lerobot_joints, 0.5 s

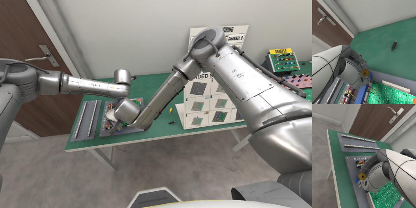R joints 94 22 -114 116 26 -49 103, 487 143 45, -1 0 -100, 70 71 0, 18, tips 16 33 134, 26 68 135, 7 67 135, -11 44 67. L joints 82 38 -101 97 54 -84 131, 707 143 44, 0 0 -100, -70 -71 0, 18, tips 16 -33 134, 26 -67 135, 7 -68 135, -11 -44 68. Torso joints 711. Base. Camera 135 -12 597, 65 -10 -75, -15 -99 0
{"right_j1.pos": 94.0, "right_j2.pos": 22.2, "right_j3.pos": -114.0, "right_j4.pos": 116.1, "right_j5.pos": 26.0, "right_j6.pos": -48.9, "right_j7.pos": 103.1, "right_grip.pos": 18, "right_thumb_x.pos": 15.7, "right_thumb_y.pos": 33.0, "right_thumb_z.pos": 133.8, "right_index_x.pos": 25.8, "right_index_y.pos": 67.6, "right_index_z.pos": 135.3, "right_middle_x.pos": 6.8, "right_middle_y.pos": 67.3, "right_middle_z.pos": 135.0, "right_ring_x.pos": -10.8, "right_ring_y.pos": 43.7, "right_ring_z.pos": 66.6, "left_j1.pos": 82.3, "left_j2.pos": 37.7, "left_j3.pos": -100.8, "left_j4.pos": 96.5, "left_j5.pos": 53.9, "left_j6.pos": -83.5, "left_j7.pos": 131.5, "left_grip.pos": 17, "left_thumb_x.pos": 15.7, "left_thumb_y.pos": -33.1, "left_thumb_z.pos": 133.6, "left_index_x.pos": 25.7, "left_index_y.pos": -67.1, "left_index_z.pos": 135.4, "left_middle_x.pos": 6.7, "left_middle_y.pos": -67.8, "left_middle_z.pos": 134.7, "left_ring_x.pos": -10.8, "left_ring_y.pos": -43.7, "left_ring_z.pos": 67.6, "t1.pos": 711.2, "forward.pos": 0.0, "left.pos": 0.0, "turn_left.pos": 0.0}

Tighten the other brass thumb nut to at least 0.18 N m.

{"right_j1.pos": 89.3, "right_j2.pos": 6.3, "right_j3.pos": -99.6, "right_j4.pos": 107.9, "right_j5.pos": 57.6, "right_j6.pos": -98.0, "right_j7.pos": 149.4, "right_grip.pos": 4, "right_thumb_x.pos": 15.6, "right_thumb_y.pos": 37.8, "right_thumb_z.pos": 132.8, "right_index_x.pos": 25.2, "right_index_y.pos": 64.9, "right_index_z.pos": 134.6, "right_middle_x.pos": 6.9, "right_middle_y.pos": 64.6, "right_middle_z.pos": 134.5, "right_ring_x.pos": -10.8, "right_ring_y.pos": 44.7, "right_ring_z.pos": 62.7, "left_j1.pos": 84.2, "left_j2.pos": 51.5, "left_j3.pos": -111.4, "left_j4.pos": 100.2, "left_j5.pos": 38.6, "left_j6.pos": -30.5, "left_j7.pos": 79.1, "left_grip.pos": 4, "left_thumb_x.pos": 15.7, "left_thumb_y.pos": -38.4, "left_thumb_z.pos": 132.9, "left_index_x.pos": 25.2, "left_index_y.pos": -63.7, "left_index_z.pos": 134.9, "left_middle_x.pos": 7.1, "left_middle_y.pos": -65.3, "left_middle_z.pos": 134.4, "left_ring_x.pos": -10.8, "left_ring_y.pos": -44.3, "left_ring_z.pos": 63.5, "t1.pos": 711.7, "forward.pos": 0.1, "left.pos": -0.2, "turn_left.pos": 0.0}
